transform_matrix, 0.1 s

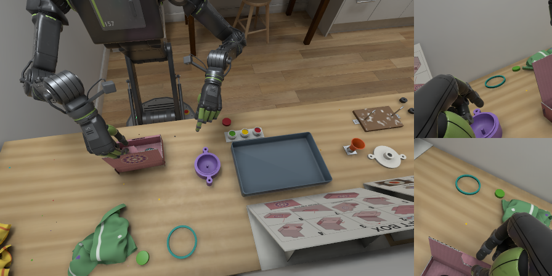R 565 0 185, -21 30 -93, 98 5 -21, 0, tips 15 36 124, 16 58 125, 6 44 75, -10 41 66, -22 39 60. L 476 231 142, 34 -39 -85, -92 5 -39, 40, tips 15 -9 124, 14 -85 125, 6 -44 74, -10 -40 66, -21 -39 60. Base. Camera 903 205 749, -51 7 -86, 14 99 0
right matrix: 0.011 0.977 -0.212 0.565 0.953 0.054 0.297 0.000 0.302 -0.206 -0.931 0.185; gripper: 0.000; thumb: 0.015 0.036 0.124; index: 0.016 0.058 0.125; middle: 0.006 0.044 0.075; ring: -0.010 0.041 0.066; little: -0.022 0.039 0.060
left matrix: -0.194 -0.919 0.343 0.476 -0.919 0.048 -0.391 0.231 0.343 -0.391 -0.854 0.142; gripper: 0.040; thumb: 0.015 -0.009 0.124; index: 0.014 -0.085 0.125; middle: 0.006 -0.044 0.074; ring: -0.010 -0.040 0.066; little: -0.021 -0.039 0.060
base: 0.000 0.000 0.000

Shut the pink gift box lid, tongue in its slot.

right matrix: 0.003 0.976 -0.217 0.571 0.954 0.062 0.295 0.001 0.301 -0.207 -0.931 0.178; index: 0.015 0.058 0.125; middle: 0.006 0.043 0.074; ring: -0.010 0.041 0.065; little: -0.021 0.039 0.059
left matrix: -0.194 -0.919 0.343 0.476 -0.919 0.048 -0.392 0.231 0.344 -0.391 -0.854 0.142; ring: -0.010 -0.040 0.065
